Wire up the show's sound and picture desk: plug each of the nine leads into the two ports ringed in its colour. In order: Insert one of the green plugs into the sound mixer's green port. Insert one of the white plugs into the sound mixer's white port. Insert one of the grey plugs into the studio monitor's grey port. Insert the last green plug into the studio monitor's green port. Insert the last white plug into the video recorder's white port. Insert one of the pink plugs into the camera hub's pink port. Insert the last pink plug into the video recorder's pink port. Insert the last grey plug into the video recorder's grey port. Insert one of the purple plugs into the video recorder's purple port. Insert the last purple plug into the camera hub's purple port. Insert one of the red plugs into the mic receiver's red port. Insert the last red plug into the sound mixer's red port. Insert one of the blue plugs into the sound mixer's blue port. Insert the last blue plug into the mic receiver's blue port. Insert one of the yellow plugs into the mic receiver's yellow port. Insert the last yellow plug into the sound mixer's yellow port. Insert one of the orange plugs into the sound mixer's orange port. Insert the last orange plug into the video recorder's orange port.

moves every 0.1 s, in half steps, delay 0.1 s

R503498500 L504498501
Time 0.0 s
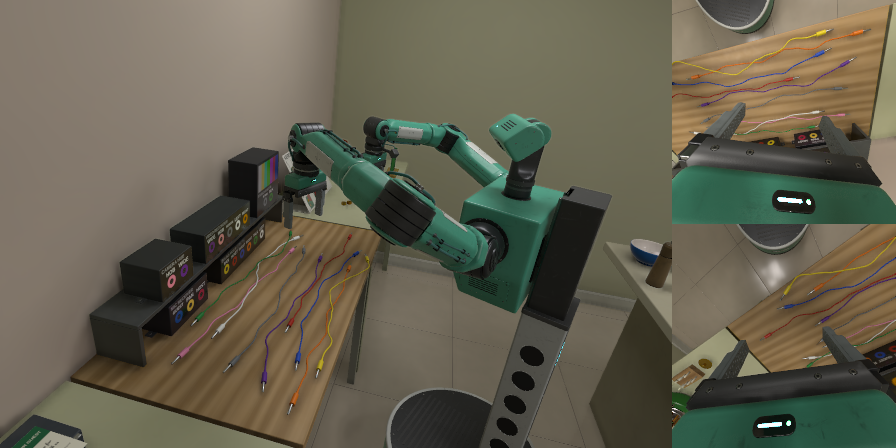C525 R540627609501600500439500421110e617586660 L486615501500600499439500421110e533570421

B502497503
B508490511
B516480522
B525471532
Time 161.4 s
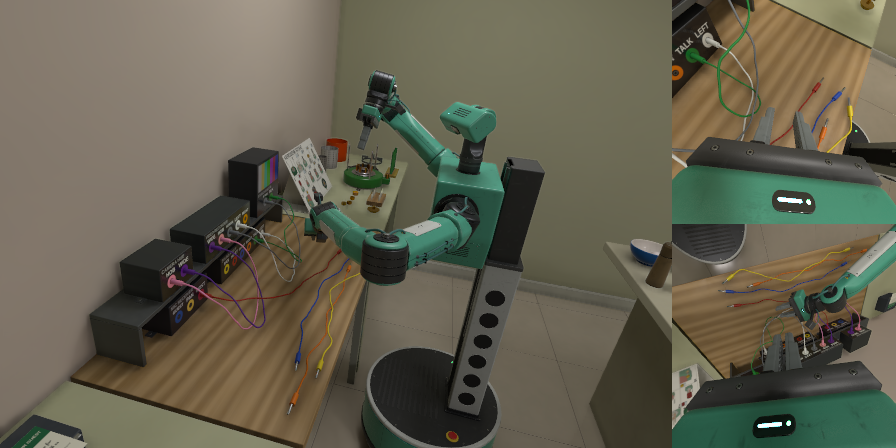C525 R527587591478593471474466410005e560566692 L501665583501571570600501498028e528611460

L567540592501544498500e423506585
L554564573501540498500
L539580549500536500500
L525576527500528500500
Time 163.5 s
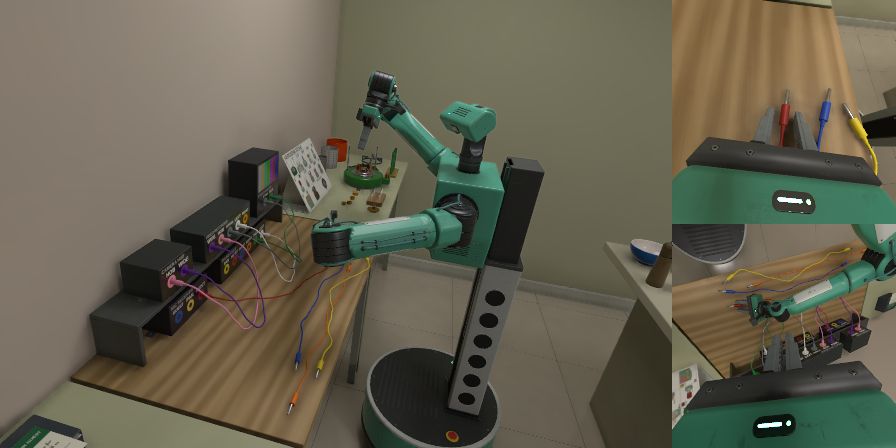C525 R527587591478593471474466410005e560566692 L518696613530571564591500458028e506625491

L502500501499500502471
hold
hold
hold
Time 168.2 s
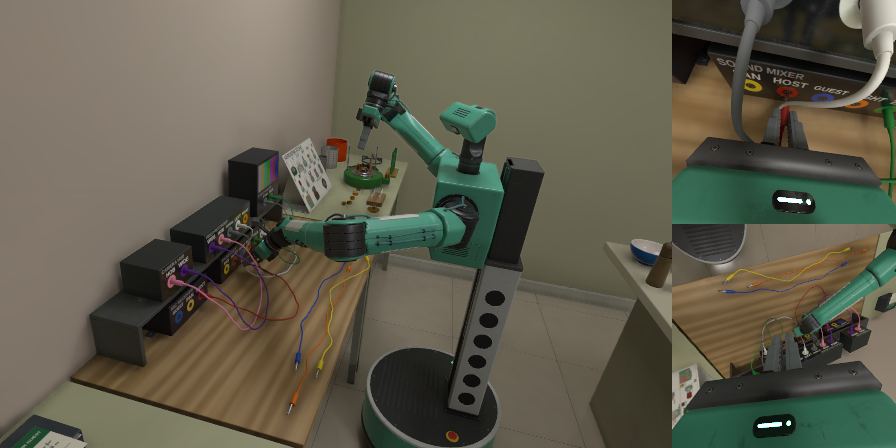C525 R527587591478593471474466410005e560566692 L435687564432571518525501597011e513613478

L485496507
L477496508502500501500
L474496509
L469496510501500506500e487500522
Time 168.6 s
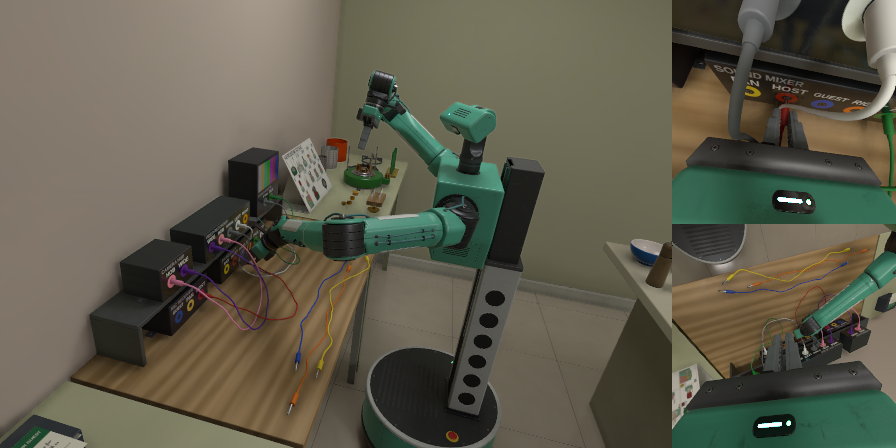C525 R527587591478593471474466410005e560566692 L432687565432571518525499597011e512614480

L466496510
L471496509
hold
hold
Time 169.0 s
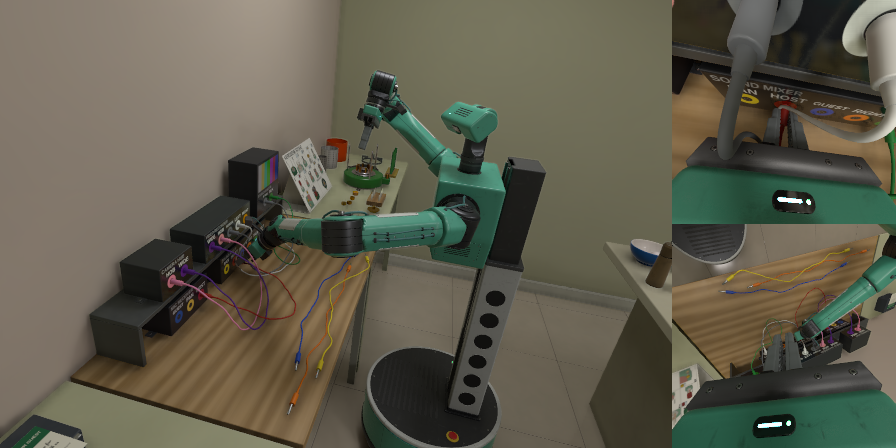C525 R528587590477593471474466410005e560566692 L430687566432571518525499597011e511613482

L496496502500500503500
L508496499
L511496498
hold
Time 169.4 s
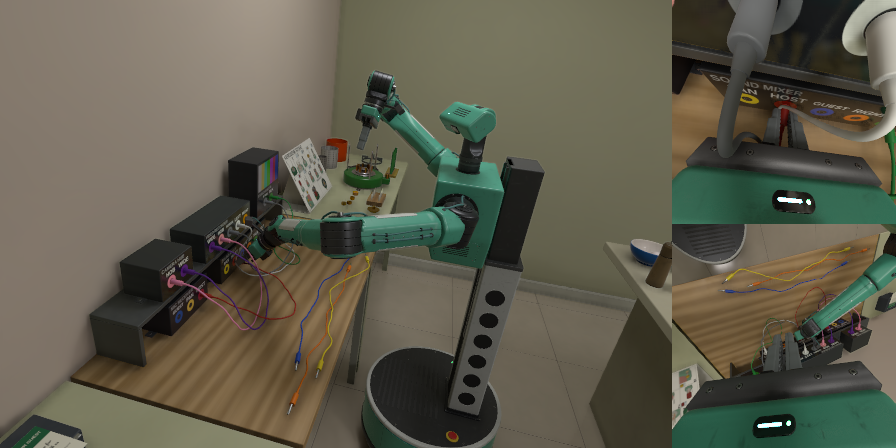C525 R526587591478593471474466410005e560566692 L430687566431570518525499597011e512614481

hold
hold
L504496501
hold
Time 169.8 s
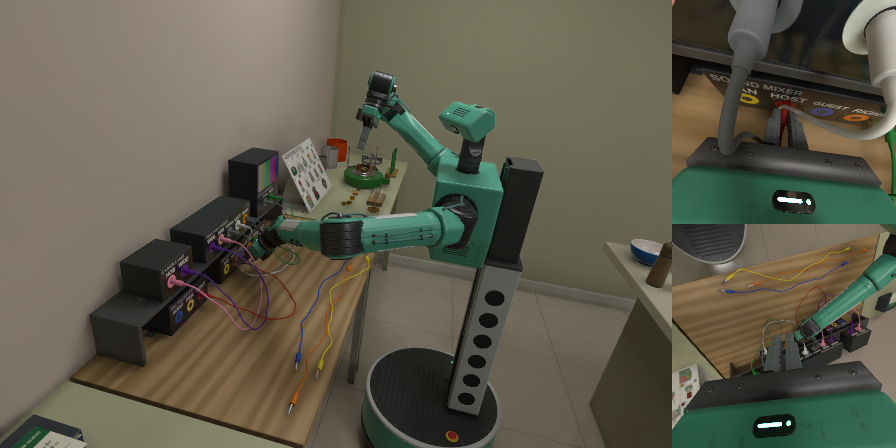C525 R527587591478593471474466410005e560566692 L430687566431570518525499597011e512614481

hold
hold
L502496501
hold
hold
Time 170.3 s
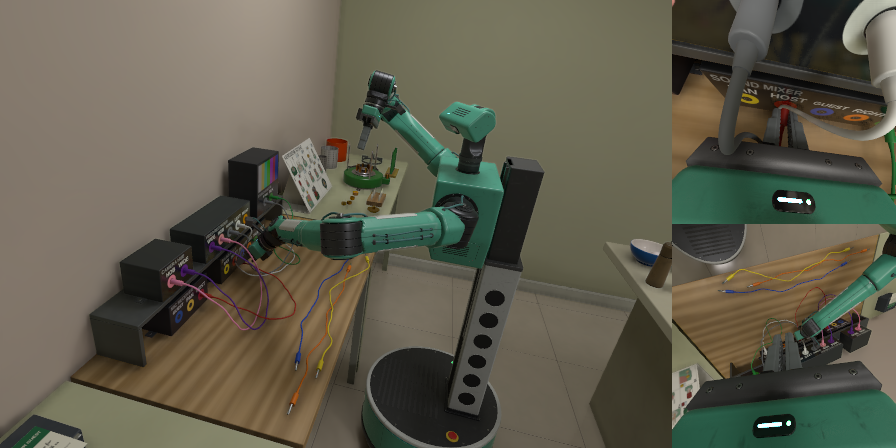C525 R527587591478593471474466410005e560566692 L430687566431570518525499597011e512614481

hold
L503498500500500500517
hold
hold
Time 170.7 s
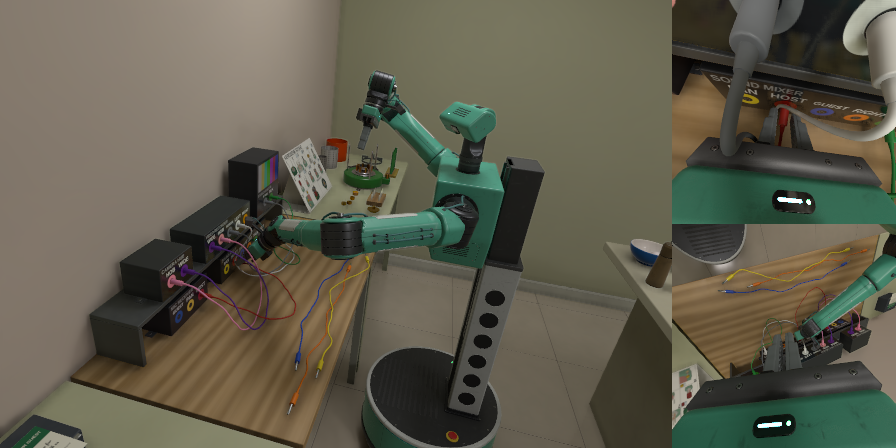C525 R527587591478593471474466410005e560566692 L430687566432570519525499597028e512614481

hold
hold
L512492501
L525482496
L550462489
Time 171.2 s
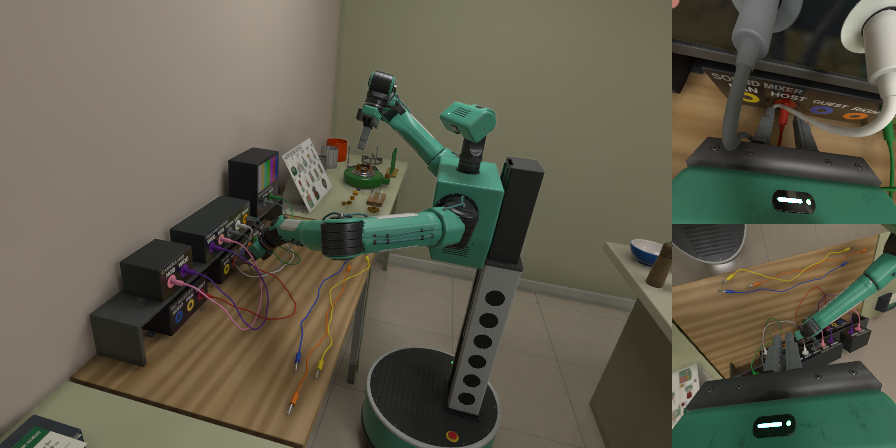C525 R527587591478593471474466410005e560566692 L432686565431570519525499597028e513613480

L577442481500502500500e534474455
L595430479500518500500e553472432
L602432484498540499500e568474421
L604440495499556502500e574484420
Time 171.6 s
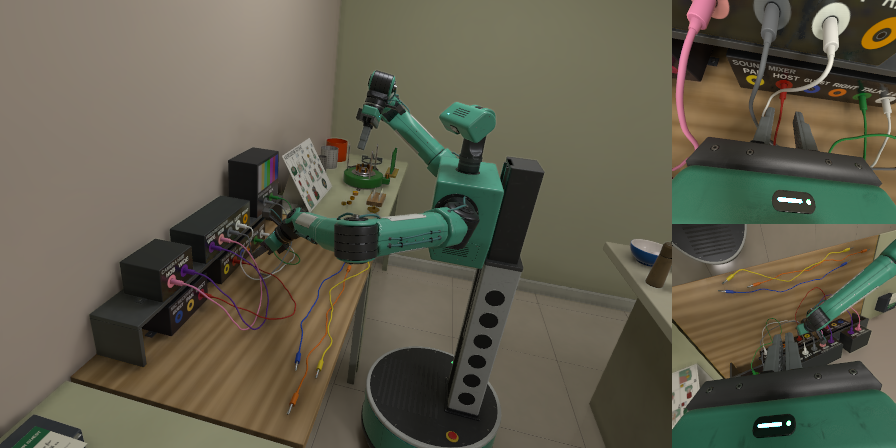C525 R527587591478593471474466410005e560566692 L449673561435571527538499593028e524608466

L607452507499562502500e570490432
L609462526500564500500e556494449
L611474544500564500500e536492474
L608484559500566500500
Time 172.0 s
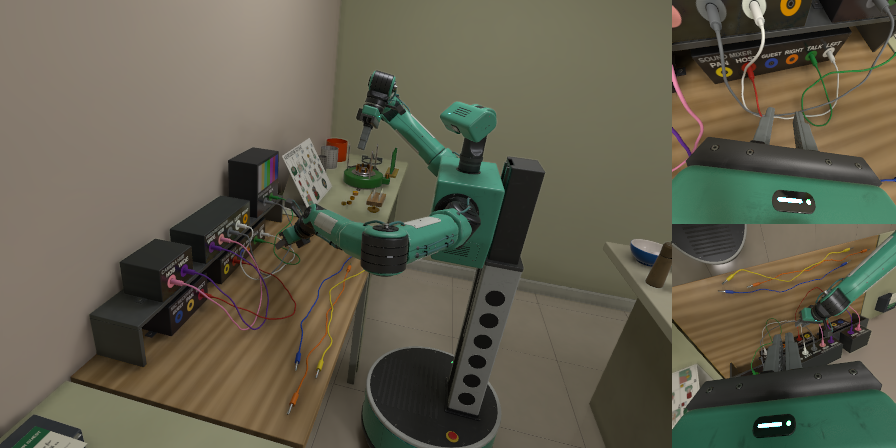C525 R527587591478593471474466410005e560566693 L472666566452570553574500567028e536606454

L605492567500566500500
L604496571500566500500
L605498570500564500500
L605504570500564500500
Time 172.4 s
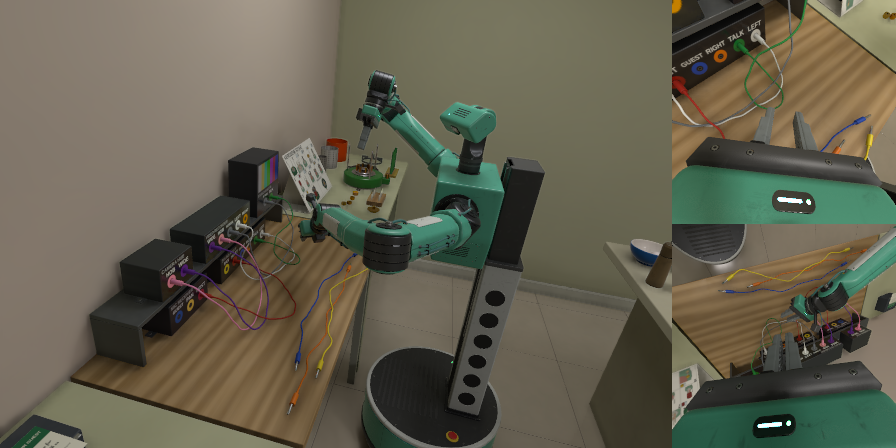C525 R527587591478593471474466410005e560566692 L493665579480570568596500528028e534605456

L604512568500566500500e453506543
L600526566500566500500e444514551
L595538560500566500500e441524556
L587556554501564498500e438540564
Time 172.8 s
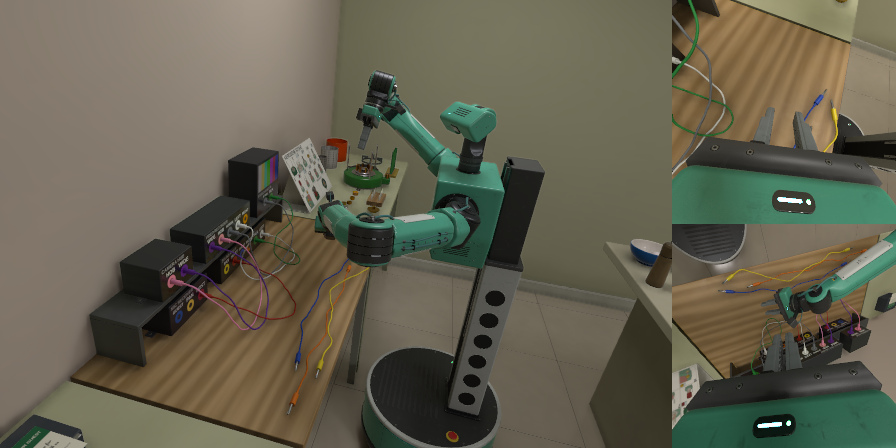C525 R527587591478593471474466410005e560566692 L513670592513571569598500481028e524608466

L576566549501562498500
L563568539502552501500
L549560532502538501500
L534542521500522500500
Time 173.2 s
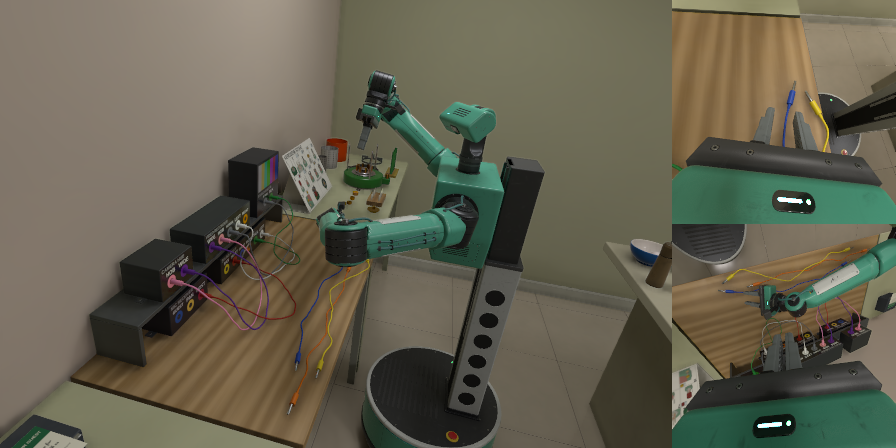C525 R527587591478593471474466410005e560566692 L526684600538570560585500447028e513617479

L521522512
L511508505
hold
L502500501
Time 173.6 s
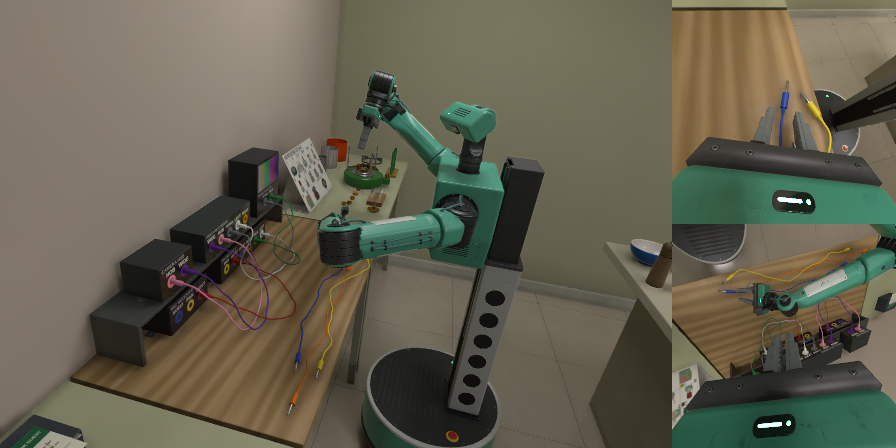C525 R527587591478593471474466410005e560566692 L529687602540570559583500444028e511619482

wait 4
L500500500
hold
hold
L505498503
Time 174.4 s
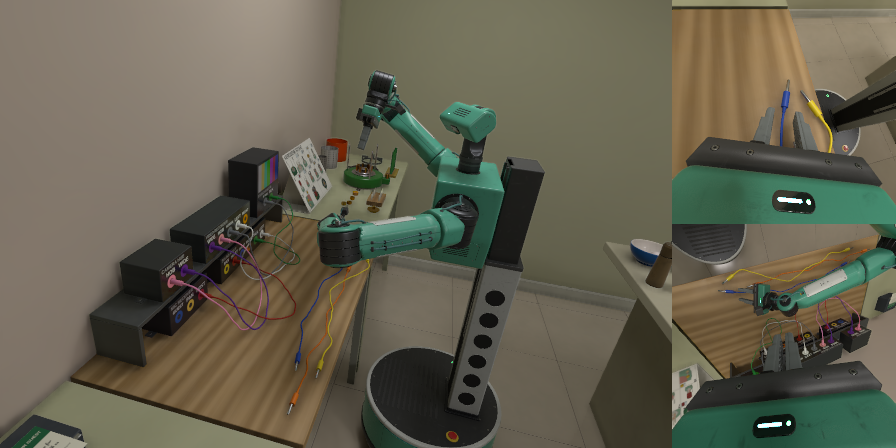C525 R527587591478593471474466410005e560566692 L528688602540570559583500444028e511620482

L511502513499502502500
L517510522
L522520531500502500500
L526528533500502500500e479510544
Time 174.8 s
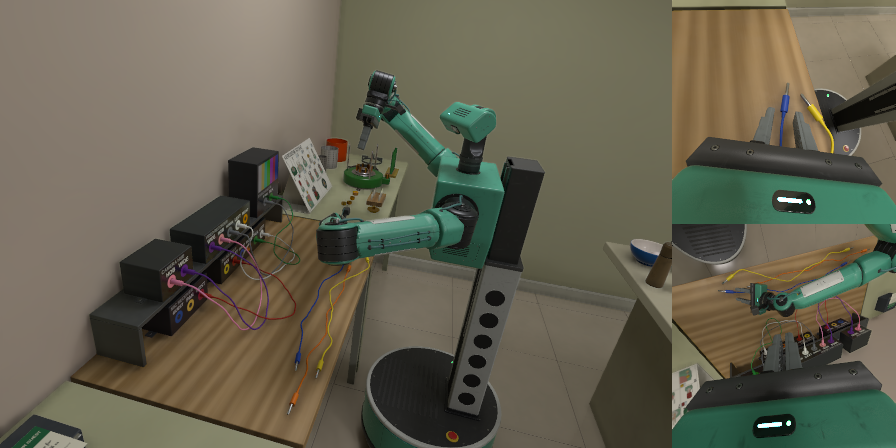C525 R527587591478593471474466410005e560566692 L531690606541571558582500443028e509620486

L522530528e481508541
L513524519
L506516509
L505508503
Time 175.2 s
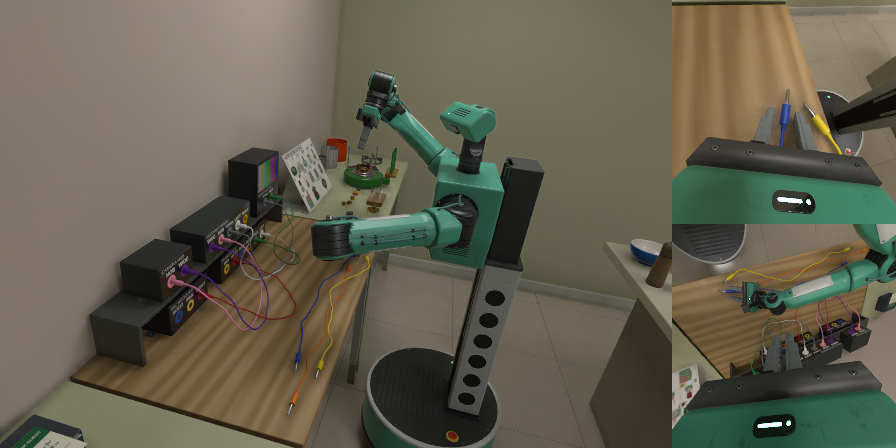C525 R527587591478593471474466410005e560566692 L534695610541571558582500442028e506621492

hold
L504500501500502500472
hold
hold
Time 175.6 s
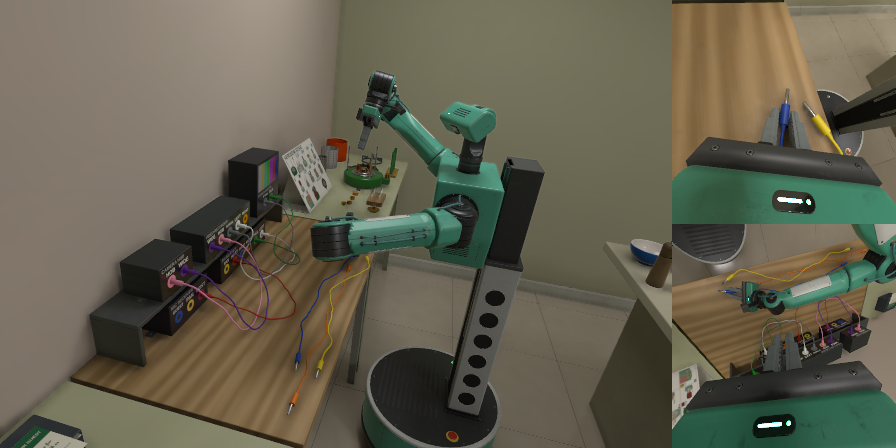C525 R527587591478593471474466410005e560566692 L534696610542571557581500441012e506622492

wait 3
L495486497
L485470490502496501500
L472440478500484500500
L460418467500468500500
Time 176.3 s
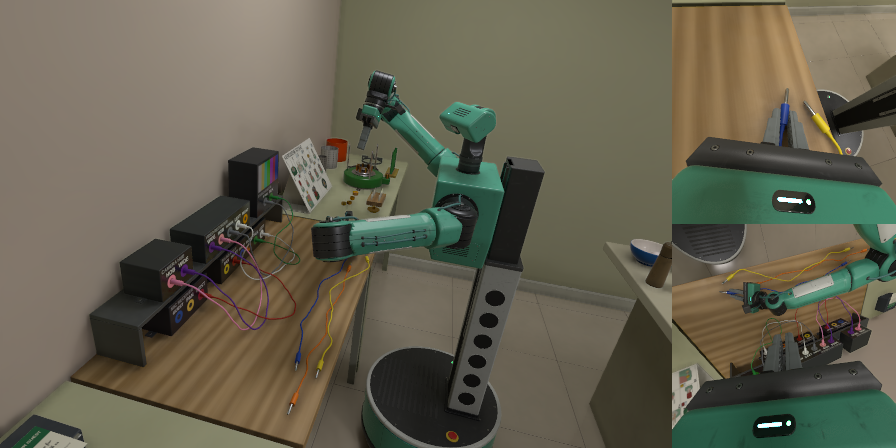C525 R527587591478593471474466410005e560566692 L532692608540570559582500443011e508619487

L450408460500452500500e547424430
L446414459500442500500e553418432
L437424458500438500500
L427438454500438500500
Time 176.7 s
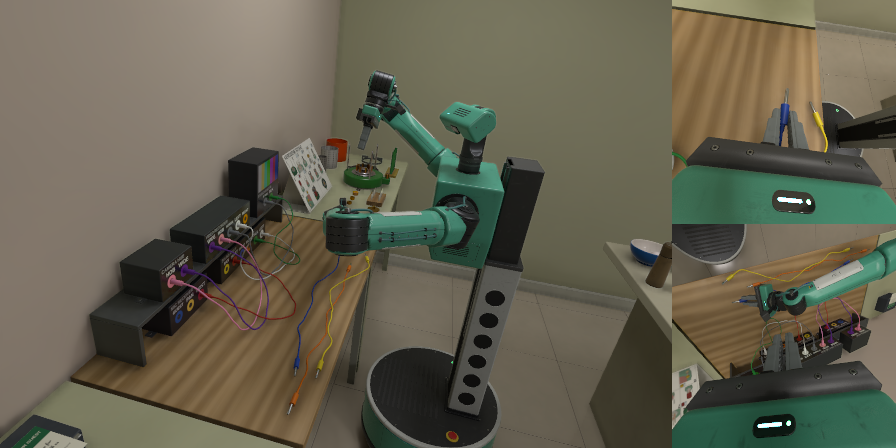C525 R527587590478593471474466410005e560566692 L520674600517570569597500476011e519603473

L415454450500438500500e550478447
L409470445498438499500e541498456
L403484443498438499500e531506466
L403492443500436500500e524510473
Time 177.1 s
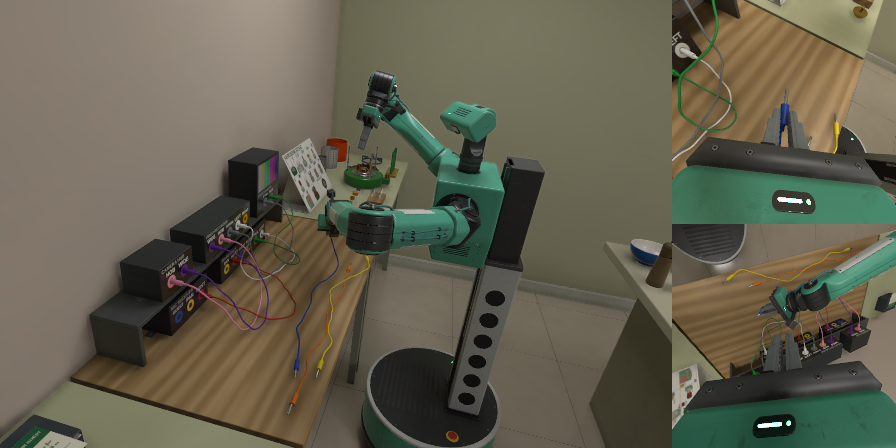C525 R527587591478593471474466410005e560566692 L502665589486570570598500520012e529601462

L402498445500436500500e512514486
L401500450499436502500e498512499
L395504458499438502500e482512514
L393508471500438500500e465510532
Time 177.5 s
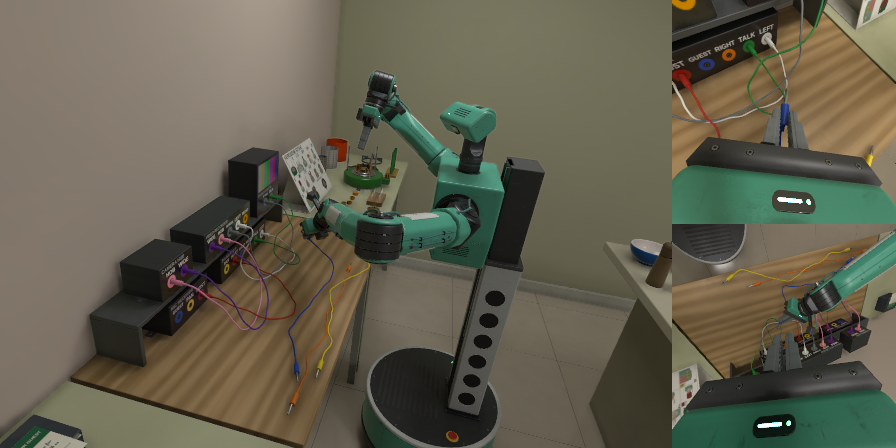C525 R527587591478593471474466410005e560566692 L481665577457570556579500561012e530603461

L393514485500436500500e447508553
L395518499500436500500e435504574
L399524512500440500500e430506588
L407532517500446500500e434510590
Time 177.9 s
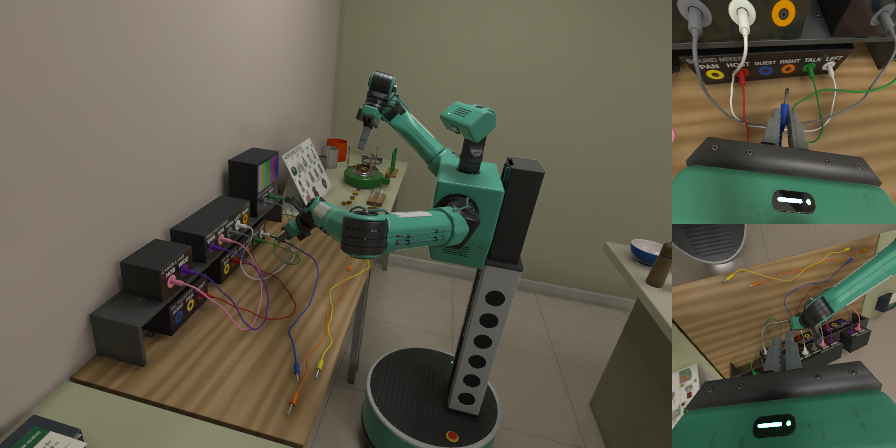C525 R527587591478593471474466410005e560566692 L458669574437571532545499589011e518604474

L430554516499466502500e447526575
L455574515499486502500e462538554
L474572509500496500500
L485554507
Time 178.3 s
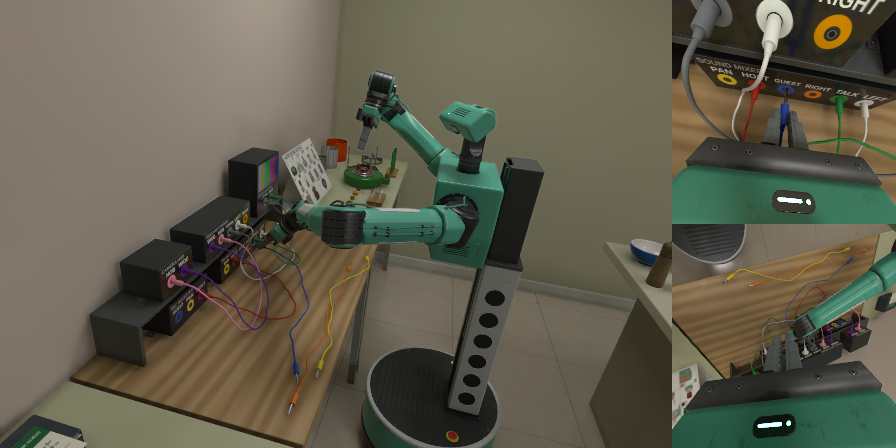C525 R527587591478593471474466410005e560566692 L444681577431570518526500597012e510610485

L494532505
L501514506
L503504502
hold
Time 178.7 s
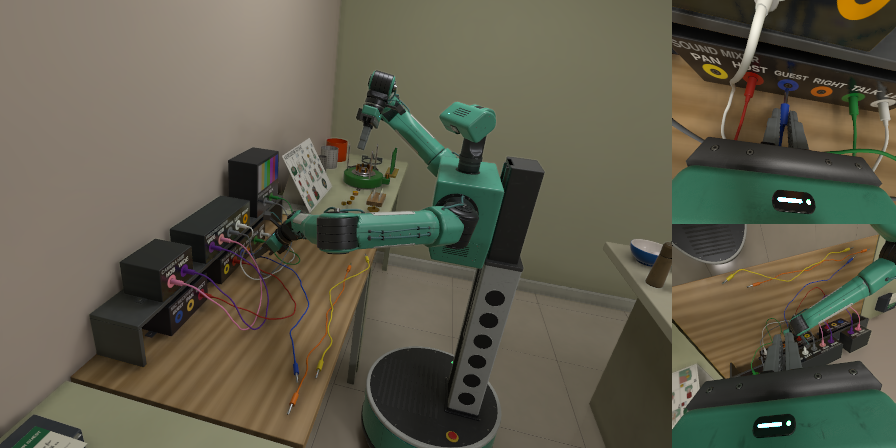C525 R527587591478593471474466410005e560566692 L442687578431570518525500597012e509613486

hold
hold
L500498503
L497498505
L494498505
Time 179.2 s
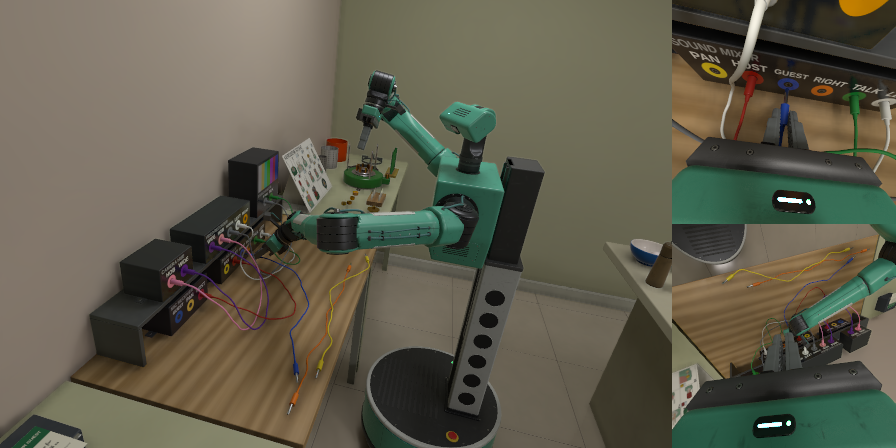C525 R527587591478593471474466410005e560566692 L442687578431570518525500597012e509613487

L492496504
L492496504
L490496503
L493498503
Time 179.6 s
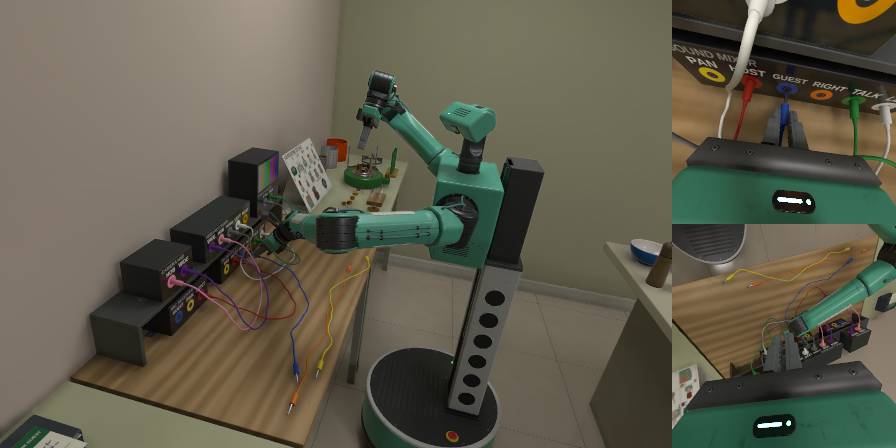C525 R527587591478593471474466410005e560566692 L440687578432571518525500597012e508613488

hold
hold
hold
L495496504498500499500
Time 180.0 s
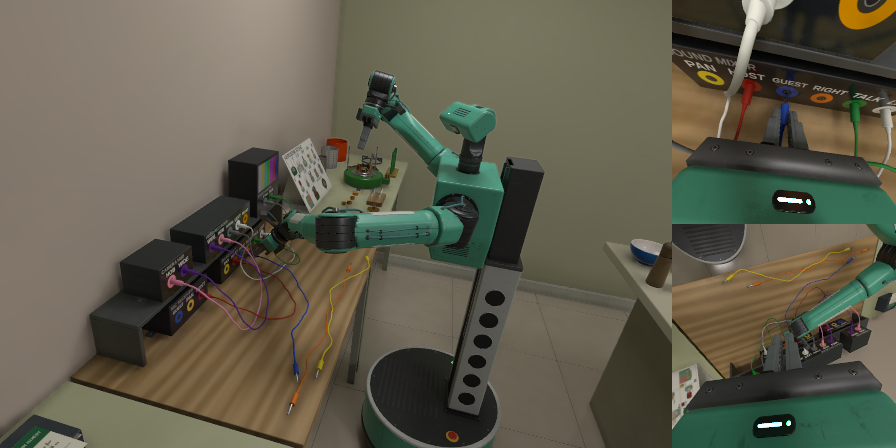C525 R527587591478593471474466410005e560566692 L439687578431570518526500597011e508613488

L485496507
L479496509499500502500
L474496509
L469498510
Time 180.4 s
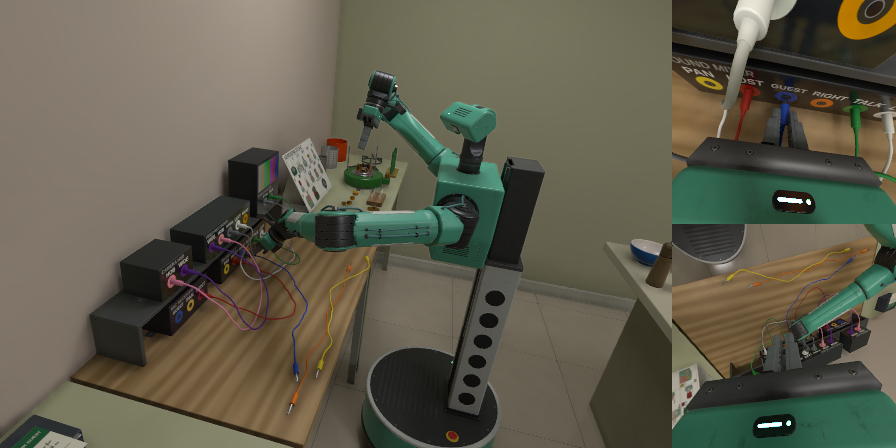C525 R527587590478593471474466410005e560566692 L436687579432571517525501597011e507613490

L466496510501500506500
L469496510
L477496508e494496515
Le496500509
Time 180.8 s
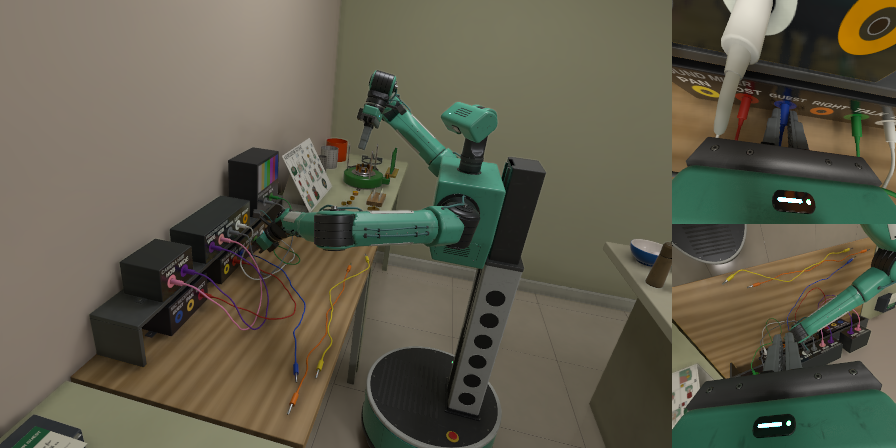C525 R527587590478593471474466410005e560566692 L433687580432571517525501597011e506613492

hold
hold
L496496502500500503500
L507496500502500501500
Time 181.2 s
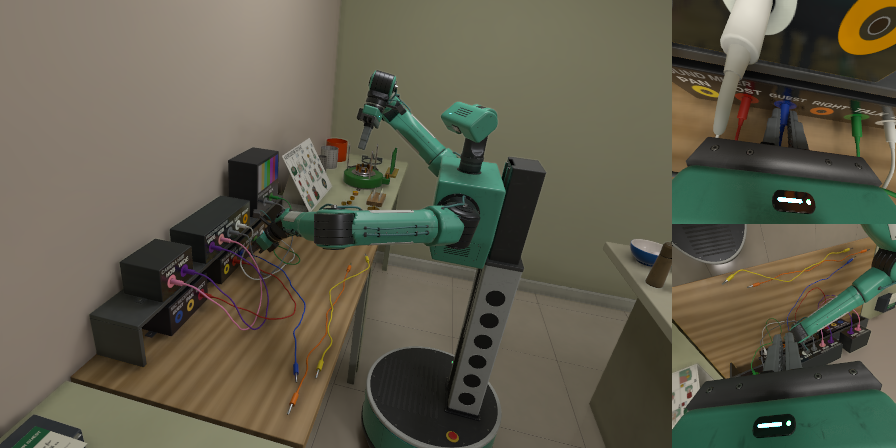C525 R527587590478593471474466410005e560566692 L433687580432571517525501597011e506613492

L510496500
hold
hold
hold
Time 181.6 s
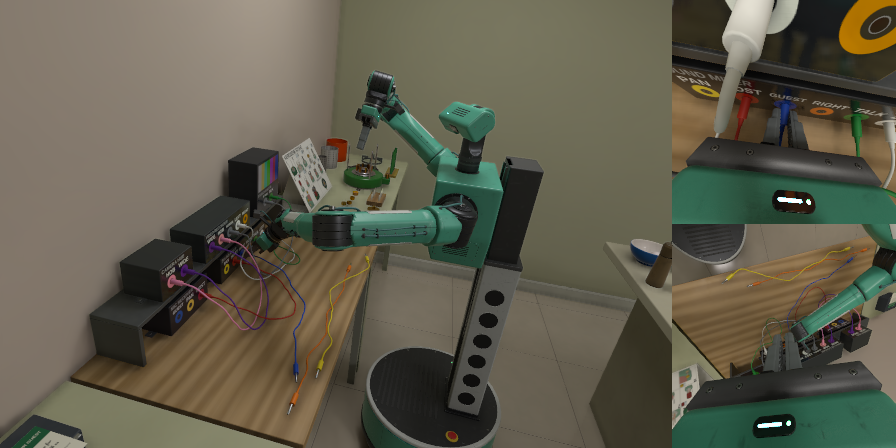C525 R526587591478593471474466410005e560566692 L433687580431571517525500597011e507614491

L504496501
hold
hold
hold
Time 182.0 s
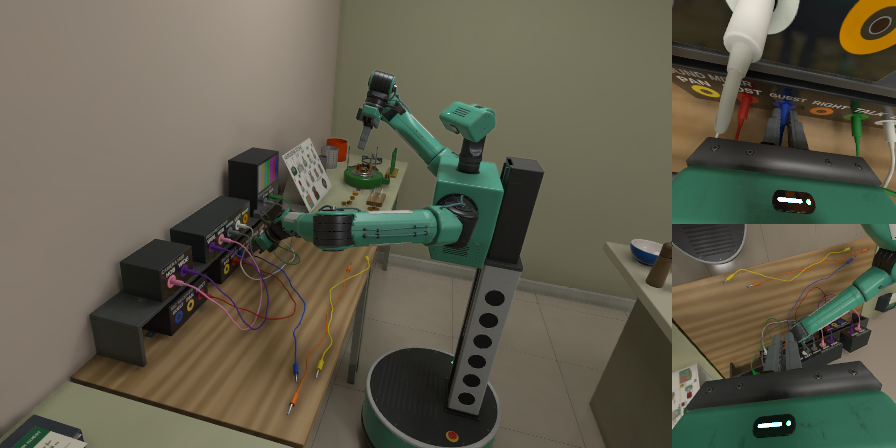C525 R527587591478593471474466410005e560566692 L433687580432571518525500597011e507614491

L502498501
hold
hold
hold
L503498500500500500516
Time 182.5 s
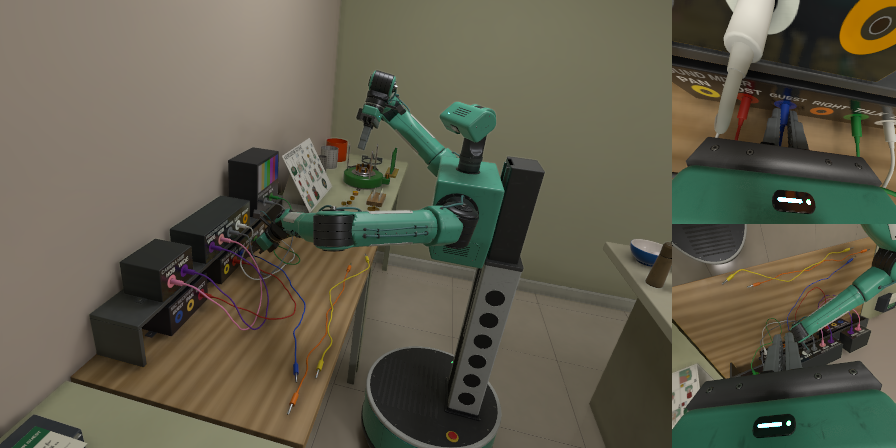C525 R527587591478593471474466410005e560566692 L433687580432571518525500597011e507614491

hold
hold
L513490499
L527480497
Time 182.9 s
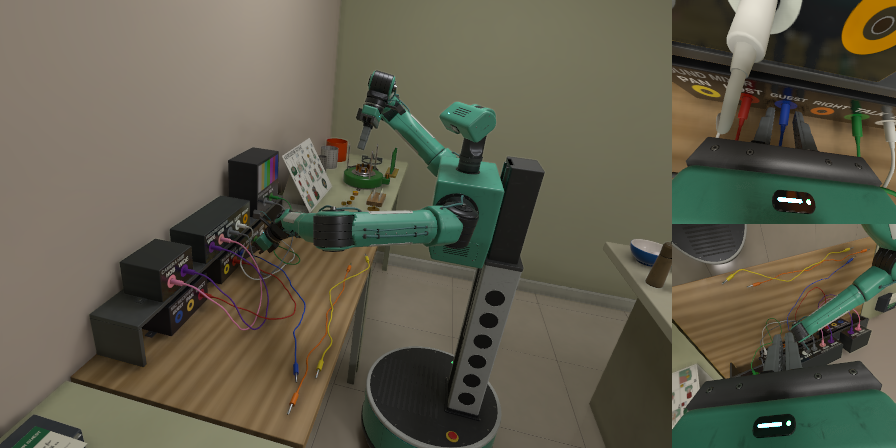C525 R527587591478593471474466410005e560566692 L434687580432571518525500597027e507614490

L549462490
L574444482499498502500e522472462
L592432474500486500500e523462467
L601432468498470499500
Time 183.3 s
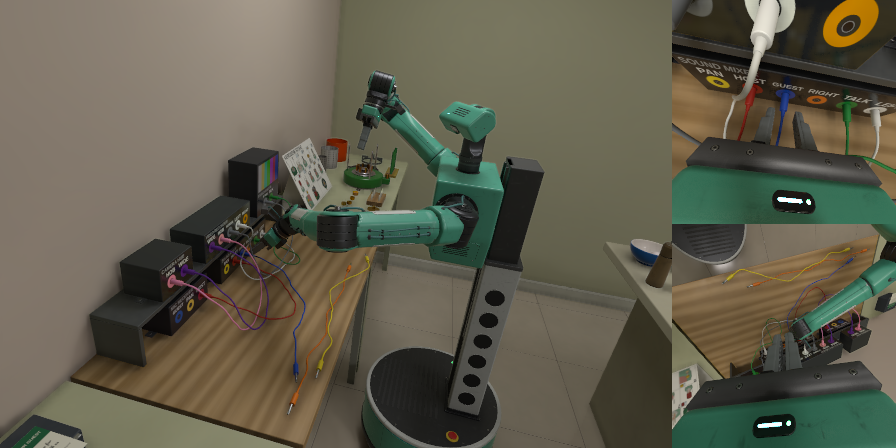C525 R527587591478593471474466410005e560566692 L445679577431570517524500597027e511608483

L597440453498456499500
L590448431498448499500e514478483
L573462404500446500500e524480470
L553476383500444500500
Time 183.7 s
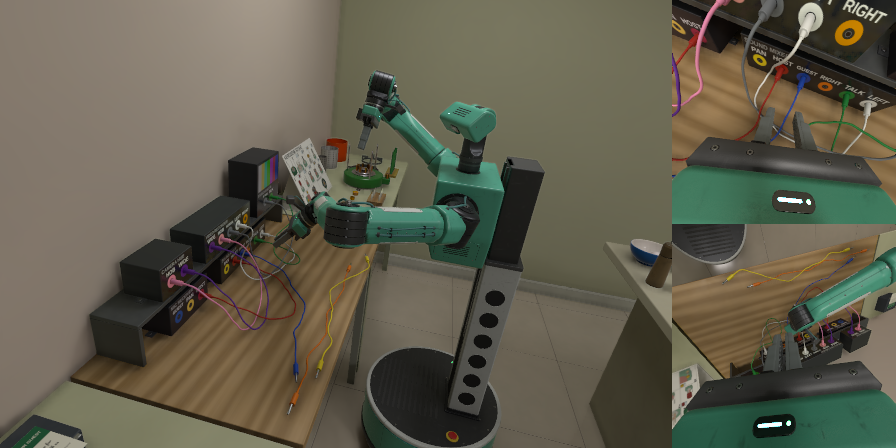C525 R527587591478593471474466410005e560566692 L464667565429571495493500600027e516603478

L537488372500444500500
L529494369498444499500
L526498369498444499500e542512444
L526498369498444499500e545510446
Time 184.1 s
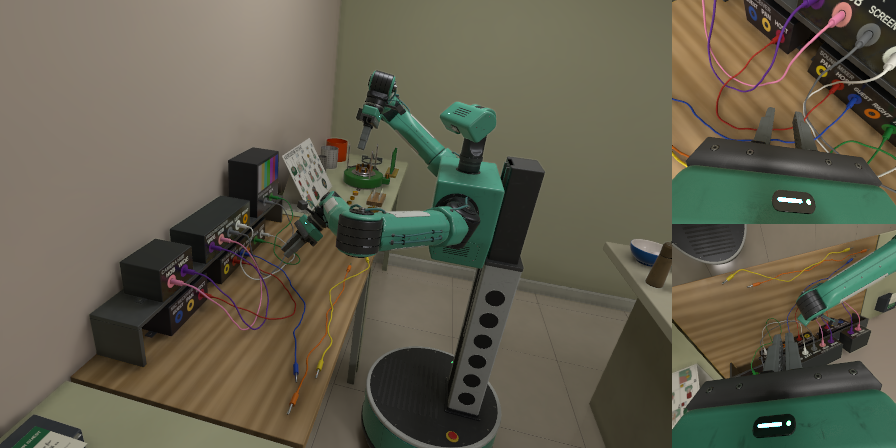C525 R527587590478593471474466410005e560566692 L471665539437571469456500590027e524606466

L526498369500444500500e549512449
L528498368500444500500
L528498368497444500500
L528498370497444500500
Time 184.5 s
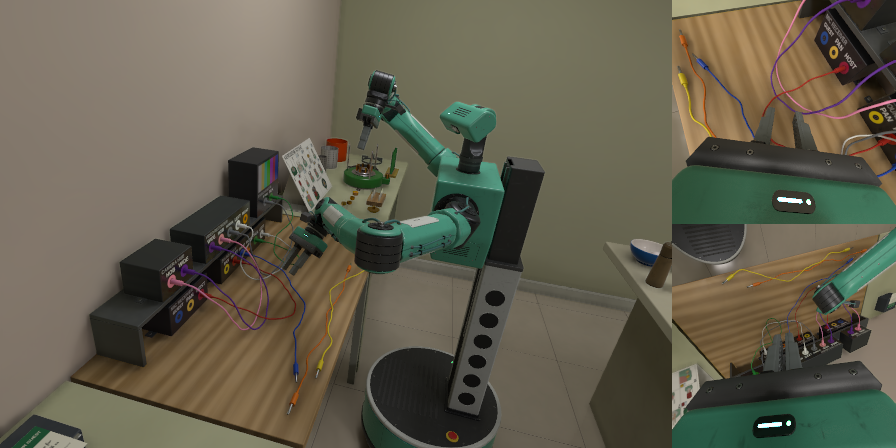C525 R527587591478593471474466410005e560566692 L477665511453571447425500566027e536609454

L529504373500444500500
L529514376500444500500
L529532383498446499500e542520471
L527552392498446499500e532518479
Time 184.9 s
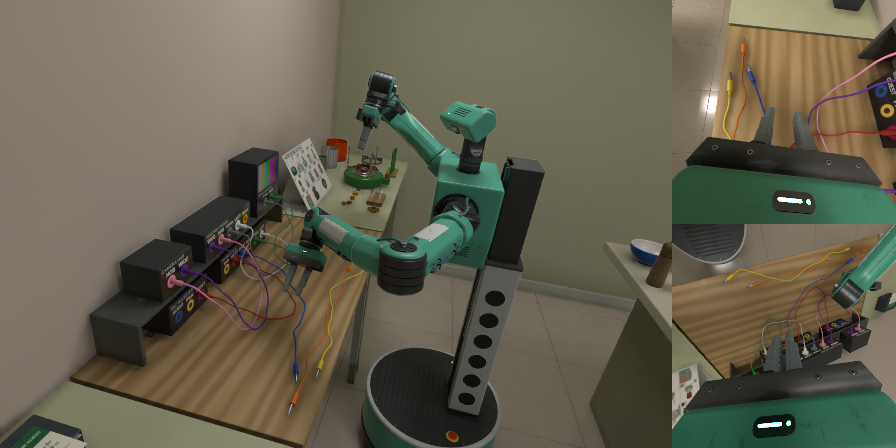C525 R527587591478593471474466410005e560566693 L482667485478571433405500531027e547615445

L524562407499450502500e522518486
L523568423499456502500
L518562444500466500500
L512548459500480500500
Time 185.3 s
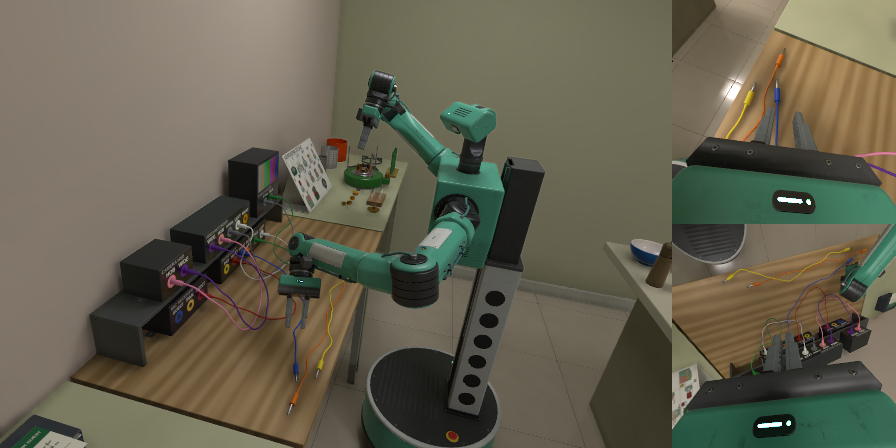C525 R527587591478593471474466410005e560566693 L487681466502570429400500498027e551619443

L507528476500490500500
L505512489
L504504498
hold
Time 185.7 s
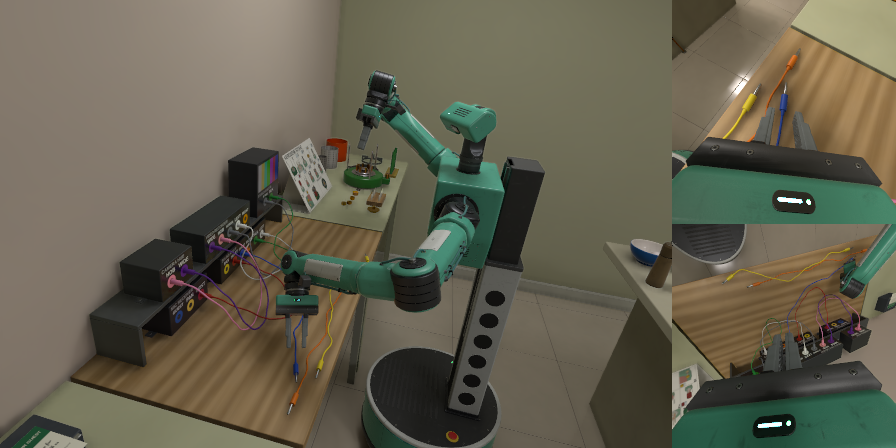C525 R527587591478593471474466410005e560566693 L488686461507570429400500490027e551620443

hold
hold
hold
L503502490500500500495
L503510478500498500500
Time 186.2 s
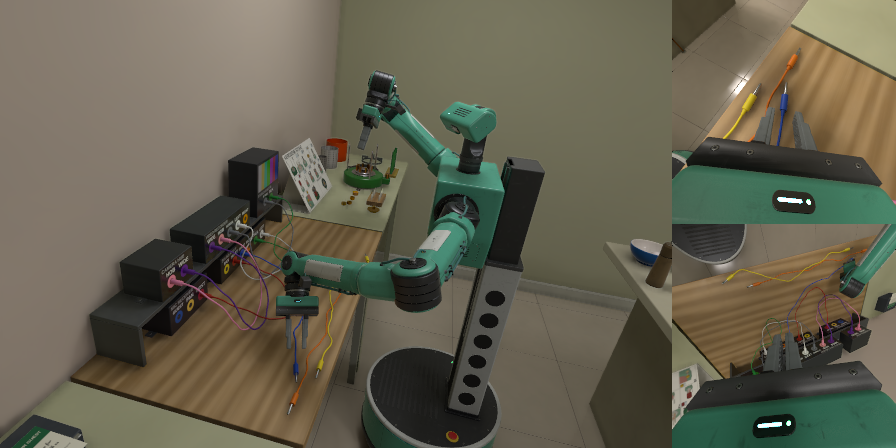C525 R527587591478593471474466410005e560566693 L488687461507570429400500491022e552620442

L506522467
L504530466499496502500
L505530472
L504524483
